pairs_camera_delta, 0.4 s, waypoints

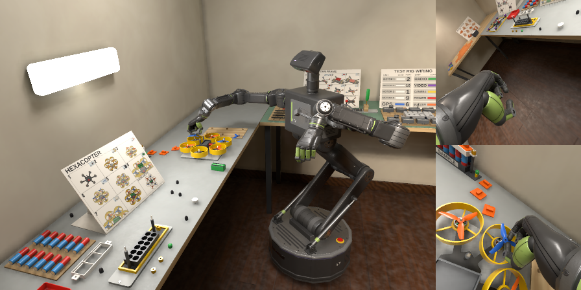R -139 -56 1955, 6 94 34, -93 -7 35, 0, tips 18 36 106, 19 56 107, 7 44 67, -10 42 60, -22 41 54. L 345 68 1254, 8 91 40, 69 -34 64, 7, tips 17 -31 106, 18 -63 108, 6 -43 74, -10 -41 66, -21 -39 60. Base. Camera 1590, -8 -92 -39

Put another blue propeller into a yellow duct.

R: position x=-1 y=+7 z=+3 rotation rx=+0.0 ry=+0.0 rz=-0.1 grip=+1 thumb thumb_x=+0 thumb_y=+1 thumb_z=-1 index index_x=+0 index_y=-2 index_z=-1 middle middle_x=+0 middle_y=+0 middle_z=-1 ring ring_x=+0 ring_y=+0 ring_z=+0 little little_x=+1 little_y=+0 little_z=-1 | L: position x=+0 y=+0 z=+0 rotation rx=-0.1 ry=+0.0 rz=+0.0 grip=+1 thumb thumb_x=+0 thumb_y=+0 thumb_z=+0 index index_x=+0 index_y=+0 index_z=+0 middle middle_x=+0 middle_y=+0 middle_z=+0 ring ring_x=+0 ring_y=+0 ring_z=+0 little little_x=+0 little_y=+0 little_z=+0 | base forward=+0 left=+0 turn_left=+0.0
